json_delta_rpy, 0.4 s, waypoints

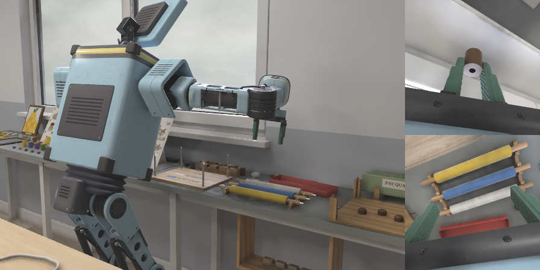R 360 -481 1003, -14 5 -99, 14 99 3, 110. L 713 419 1036, 25 7 -97, -25 97 0, 25. Base. Camera -1097 -1169 1274, 81 56 -16, 57 -82 1

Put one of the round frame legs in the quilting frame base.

{"right": {"position": {"x": 105.9, "y": 120.0, "z": -40.5}, "rotation": {"roll": -3.0, "pitch": -8.0, "yaw": 8.5}}, "left": {"position": {"x": -0.1, "y": 0.6, "z": 0.8}, "grip": 0.00}, "base": {"forward": 0.0, "left": 0.2, "turn_left": 0.0}}
